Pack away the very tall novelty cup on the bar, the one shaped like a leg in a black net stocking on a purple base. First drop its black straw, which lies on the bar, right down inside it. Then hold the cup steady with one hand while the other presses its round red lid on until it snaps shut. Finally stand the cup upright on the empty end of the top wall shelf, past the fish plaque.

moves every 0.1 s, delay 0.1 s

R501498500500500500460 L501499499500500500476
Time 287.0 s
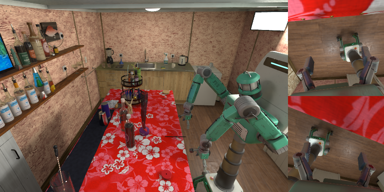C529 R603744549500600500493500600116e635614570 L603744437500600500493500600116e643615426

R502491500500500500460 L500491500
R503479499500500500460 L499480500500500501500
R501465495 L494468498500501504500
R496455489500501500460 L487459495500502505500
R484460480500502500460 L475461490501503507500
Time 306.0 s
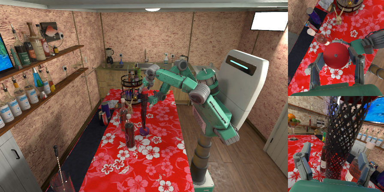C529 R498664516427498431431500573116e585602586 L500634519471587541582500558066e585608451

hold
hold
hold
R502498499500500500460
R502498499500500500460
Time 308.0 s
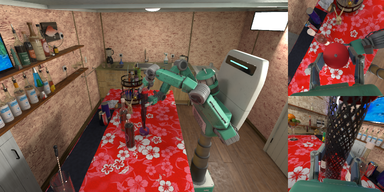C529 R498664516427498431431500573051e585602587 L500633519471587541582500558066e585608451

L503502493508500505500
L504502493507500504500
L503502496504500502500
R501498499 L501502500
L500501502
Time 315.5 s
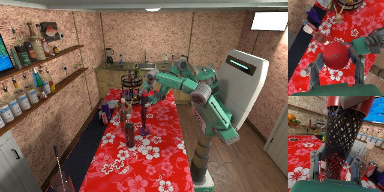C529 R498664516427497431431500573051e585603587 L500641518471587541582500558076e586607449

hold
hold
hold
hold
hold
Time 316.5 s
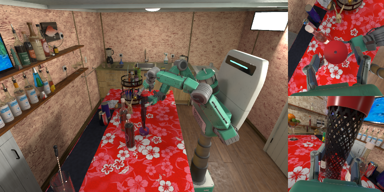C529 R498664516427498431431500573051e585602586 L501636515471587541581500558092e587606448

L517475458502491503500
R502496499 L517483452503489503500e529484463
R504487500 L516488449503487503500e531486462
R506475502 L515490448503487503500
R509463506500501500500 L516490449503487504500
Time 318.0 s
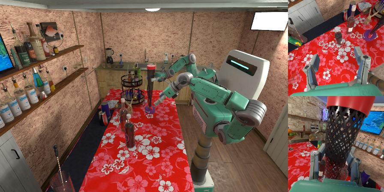C529 R512611529420497441441500580051e612600622 L522619452438574526539500592092e623602393

R513457512500504500500e499512519 L501499501
R514455512500504500500e499509515
R515453511500504500500e499506510
R515450511500505500500e499503504 L502498500
R514449510500506501500e495502500
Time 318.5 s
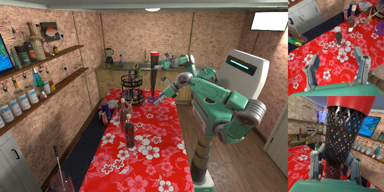C529 R519587536416497446446501584051e614605632 L522619453438574525538500592092e623602393

R513448508500506501500e488501497
R512447507500506500500e482500493
R512447506500507501500e480498487
R511447504499507501500e480495481
R511446503499508501500e480492474
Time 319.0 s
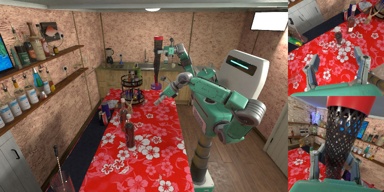C529 R525560540410498457457500590051e608605629 L522619453438574525538500592092e623602393

R511445502499508501500e482490467
R509447501499508501500e490486461
R508449500499508501500e500483456
R508454499500508502500e505483456
R507465499499507502500e505487463
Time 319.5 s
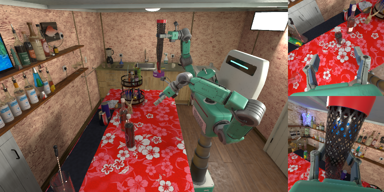C529 R528533541405499470470500595051e602598610 L522619453438575525538500592092e623603393

R505477500e503492475
R503488502499502501500e501497487
Re499499496
hold
hold
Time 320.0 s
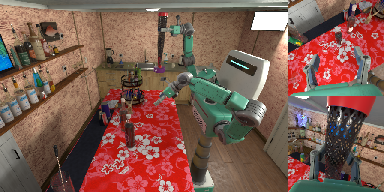C529 R530525540403497475475500597051e605594599 L522619452438574525538500592092e623603393

hold
R502499501501500500500
R502499502 L502498502
R502499504 L502498504
hold
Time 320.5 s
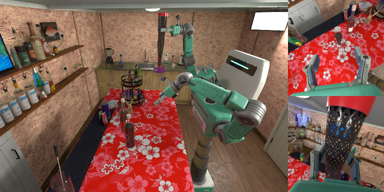C529 R530525541403498475475500597051e605594599 L522619453438574525538500592092e623602393

hold
hold
hold
B500499499
B499494496
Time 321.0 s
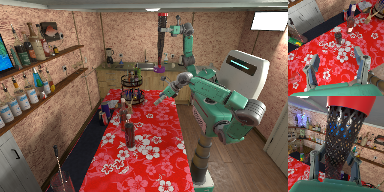C529 R530525541403498475475500597051e605595600 L522619453438574525538500592092e623602394

B499487490
B498478483
B497469476
B495461470
B494454465
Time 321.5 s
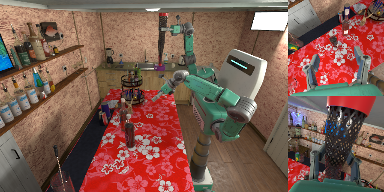C529 R532525556402498481481499598051e610595611 L519620469440574530544500590092e618602405

B494448460
B493443455
B492439451
B490436448
B490433446
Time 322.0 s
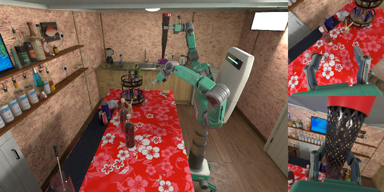C529 R545525607400498497497500600051e629595644 L518619522446575538558500581092e605601439

B490430445
B490429444
B490429444
B490431446
B491433448
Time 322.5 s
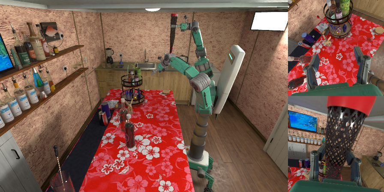C529 R573525662402498518518500598051e662595680 L529619585455575549574500568092e596602484

B491437450
B492441453
B493446457
L500499496501500500500 B494453462
B495459468
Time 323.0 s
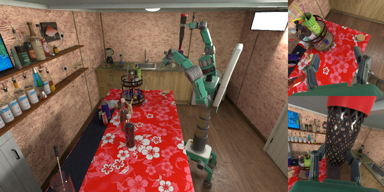C529 R605525705406497535535500594051e696595706 L548619637464575556584501554092e596602525

B496467474
B497475480
B498483486
B499491493
B501495498
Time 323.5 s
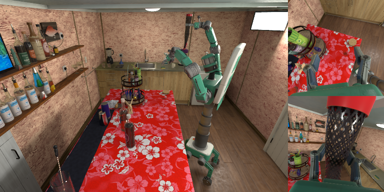C529 R622525721409498542542500591051e715594716 L560619658468574559588500547092e599603545

B504493500
B508485501
B512476501
B515467500
B519460500
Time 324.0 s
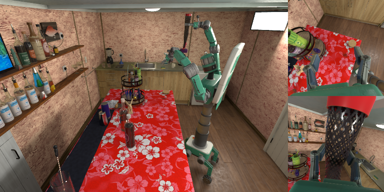C529 R620525725409498542542499591051e717595724 L559620662469574560588499547092e600602553

B522455500
B525451500
B526447500
B528443501
B530441501
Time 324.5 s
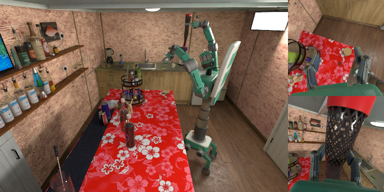C529 R629525758409498542542500591051e724595753 L567619695468574559588500547092e606602582

B531439500
B532437500
B531436500
B531437500
B530439500
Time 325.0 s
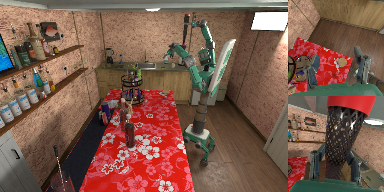C529 R634525794409498542542500591051e729595788 L572619731468574559588500547092e613602617

B529442500
B526447500
B524452500
B521458501
B518464501
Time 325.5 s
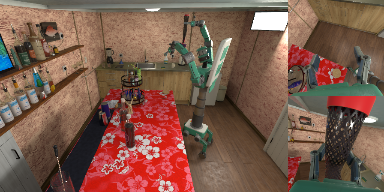C529 R641525828409498542542500591051e735595821 L579619764468574559588500547092e619602650

B514471500
B511478500
B507486500
B503493500
B503496501
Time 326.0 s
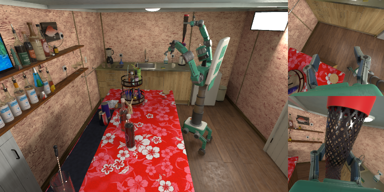C529 R643525841409498542542500591051e737594836 L581619777468574559588500547092e621603665

B509492504
B518484508
B526476512
B533469515
B539464518
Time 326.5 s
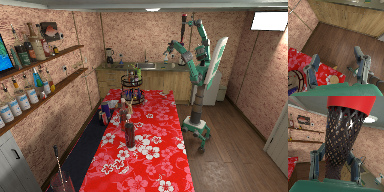C529 R636525845408498540540499592051e734595846 L576620781467574559587499550092e621602673

B544461521
B548458522
B550457523
B551457524
B551458524
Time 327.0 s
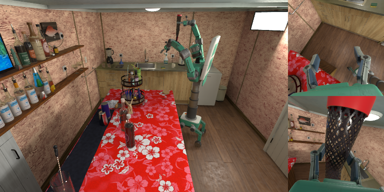C529 R623525877405498532532500595051e720595880 L569619807462574555582500557092e621602699

B549459522
B545460521
B541463519
B535468516
B529474513
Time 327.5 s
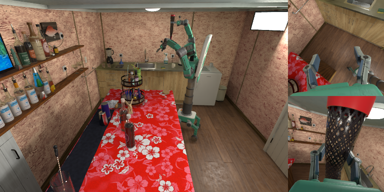C529 R605525900403498524524500597051e700595912 L556619826458574552578500563092e617602723

B521481510
B513488507
B506496503
B506499503
B513498507
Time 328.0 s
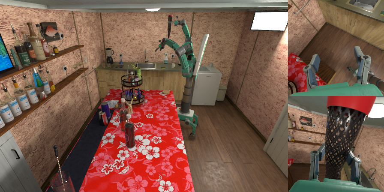C529 R599525908402497521521500598051e691594924 L552619833456574551576500565092e615603732

B523495512
B534493517
B543491522
B551490526
B558490529
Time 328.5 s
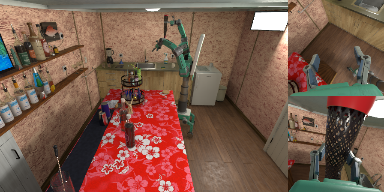C529 R579525911401498516516500599051e674595933 L537620833453574548572500569092e607602738

B563490531
B566490534
B567490535
B567489534
B566489533
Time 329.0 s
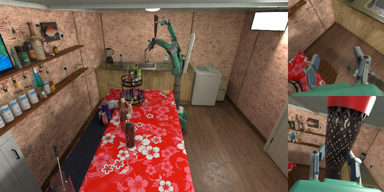C529 R540525917400498503503500600051e633595949 L508619834448574542563500578092e590602747

B564489532
B559490530
B552491527
B545492524
B537493519
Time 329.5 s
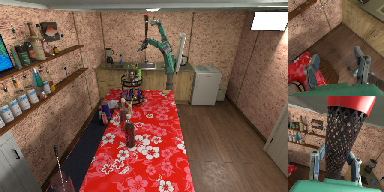C529 R504525918400498492492500600051e592595960 L481620832444574536554500584092e572602754

B528495514
B518497509
hold
B503499501
B506499501
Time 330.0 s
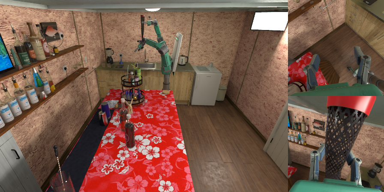C529 R492525916401498488488500599051e575594963 L472620830442574534551500586092e565602756

B512498503
B516496504
B521495505
B527494505
B532494506
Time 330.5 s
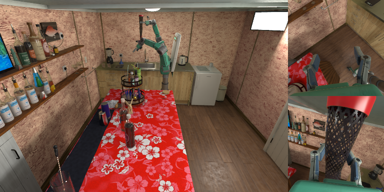C529 R483525916401498487487500599051e567595965 L465620830442574533549500587092e559602758

B537493508
B541492509
B545491509
B548491510
B552490511
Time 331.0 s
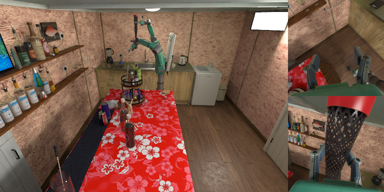C529 R461525919401498484484500599051e544595970 L446619832441574531547500588092e543602763

B556489512
B560488513
B563488513
B565488514
B567487514
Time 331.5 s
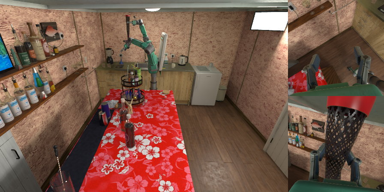C529 R428525921402498480480500598051e510595975 L416619834439574529543500590092e517602769

B569487515
B571486515
B572486515
B573486515
B574486516
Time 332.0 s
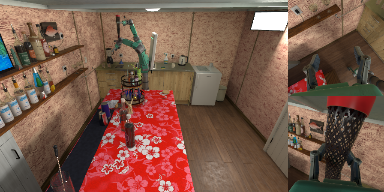C529 R388525922403498474474500597051e467595980 L382619834438574525537500593092e487602774

B575486516
B575486516
B574486515
B573486515
B571486515
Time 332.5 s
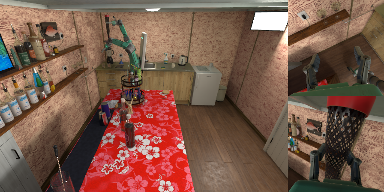C529 R346525920405498468468500595051e422595983 L344619832437574521532500595092e453602778

B570487515
B568487515
B566487514
B564487513
B561488513
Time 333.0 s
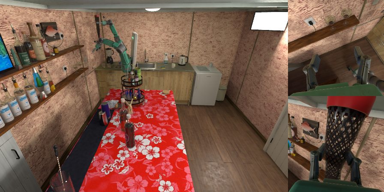C529 R308525916407498463463500593051e379595983 L311619828435574518527500596092e422602781

B558489512
B554490511
B550491511
B547491510
B543491509
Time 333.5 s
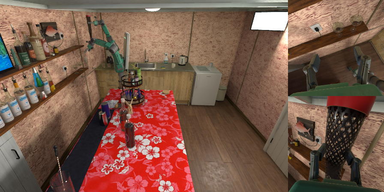C529 R277525912409498459459500591051e344595981 L284619823435574515522500597092e396602781

B538492508
B534493507
B529495506
B524495505
B519496504
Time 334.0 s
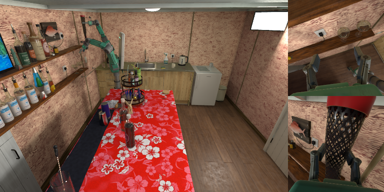C529 R257525908410498457457500590051e322595979 L267619820434574513520500598092e379602781

B514497503
B509499502
B505499501
hold
hold
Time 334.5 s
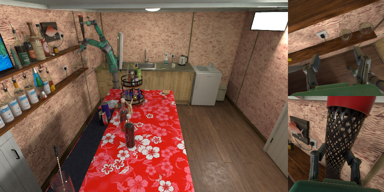C529 R252525906410498456456500590051e314595979 L262619819434574513519500598092e373602780

hold
hold
hold
R491500499500501500500
R480501497
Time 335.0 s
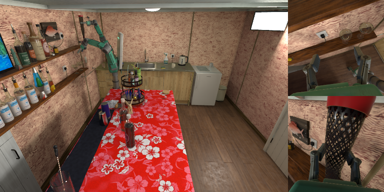C529 R252525906410498456456500590051e314595978 L262619818434574513519500598092e373602780

R467502494500502499500
R458503492500503499500
R455503491500503499500
R458503492500503500500
R467502494500503500500
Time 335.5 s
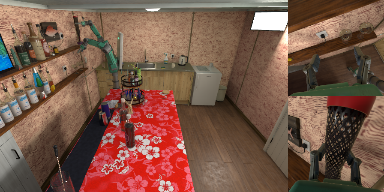C529 R231527901408500460460500592051e308597966 L262619818434574513519500598092e373602780

R477501496
R487503499
R492505501500501500500
R496507503
R498510503
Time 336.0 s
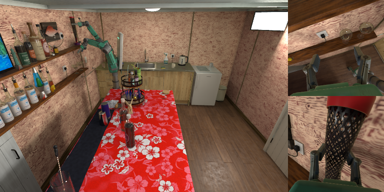C529 R220530898407500462462499593051e304599953 L262619818434574513519500598092e373602780

R500511503
R501510503
R502506502
hold
hold
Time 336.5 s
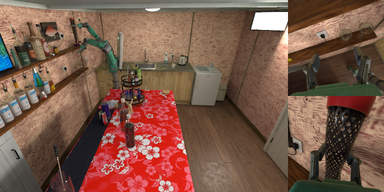C529 R219534899407500462462500593051e301600963 L262619819434574513519500598092e373602780

hold
R501500502500500499533
hold
hold
hold
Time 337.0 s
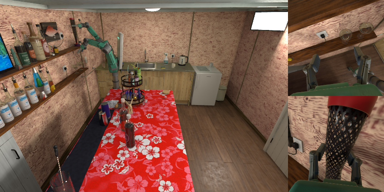C529 R220535899407500462462500593067e301600963 L262619818434574513519500598092e373602780

R502499502
hold
R503499503
R511499506
R522499510
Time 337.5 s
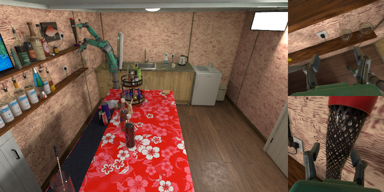C529 R220535899407501462462500593084e301600963 L262619818434574513519500598092e373602780

R534499515
R543500518
R546505519500500500500
R545510519
R541514517e506505534
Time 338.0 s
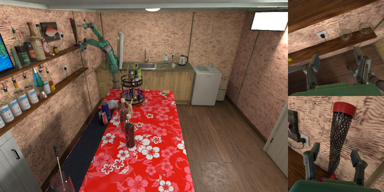C529 R240537906407500463463500593084e307597981 L262619818434574513519500598092e373602780

R536515515e496509528
R526513511e491509518
R518508508e491507510
R509503504e494504503
R504500501e497502499
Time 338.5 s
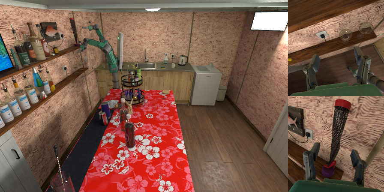C529 R254543913407500463463500593084e307601995 L262619819434574513519500598092e373602780

hold
hold
hold
hold
hold
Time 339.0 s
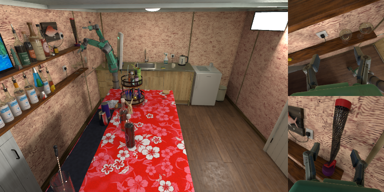C529 R254544913407500463463500593084e307601994 L262619819434574513519500598092e373602780

R501498500
hold
R501499500
hold
hold
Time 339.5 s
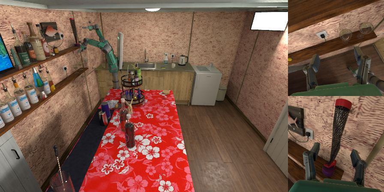C529 R254544912407500463463500593084e307601994 L262619819434574513519500598092e373602780

hold
hold
hold
hold
hold
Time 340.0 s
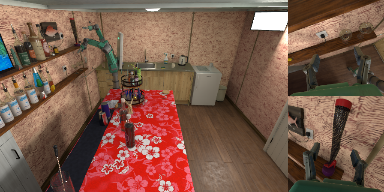C529 R254544912407500463463500593084e307601994 L262619819434574513519500598092e373602780

hold
hold
hold
hold
hold
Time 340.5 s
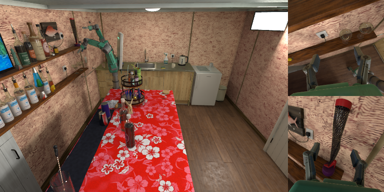C529 R254544912407500463463500593084e307601994 L262619819434574513519500598092e373602780

hold
hold
hold
hold
hold
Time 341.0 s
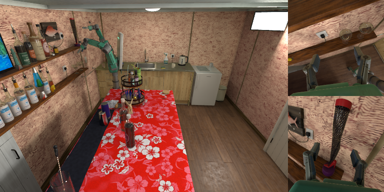C529 R254544912407500463463500593084e307601994 L262619819434574513519500598092e373602780

done
